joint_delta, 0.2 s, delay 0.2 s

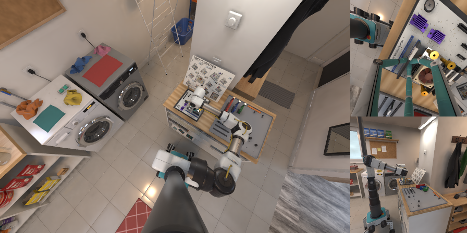R joints 69 21 -83 105 71 -95 94, 517 24 49, 0 0 -100, 98 -22 0, 1, tips 0 -10 198, 3 4 198, -4 4 198. Torso joints 426. Base. Camera 32 14 1065, 34 14 -93, 37 -93 0

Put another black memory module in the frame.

R510503495506510500505501t500499500i501500500m499500500 B500500500
